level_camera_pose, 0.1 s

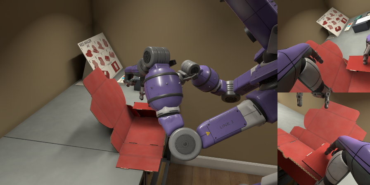R 100 508 1093, -20 93 -30, -96 -25 -11, 59, tips 15 -3 124, 15 98 125, 6 44 74, -10 40 66. L -16 380 969, -14 97 19, 55 24 -80, 56, tips 15 2 125, 15 -94 126, 6 -44 74, -10 -40 66. Base. Camera 1385, 0 37 93, 100 0 0
R525627523480593470404475489059t500500500i500500500m500500500r500500500 L496595492486597519555524420056t500500500i500500500m500500500r500500500 B500500500

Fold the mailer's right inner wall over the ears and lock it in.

R525627523480593470403476489058i500499500 L496595492486597519555524420052t500497500i500504500m500500499r501500500
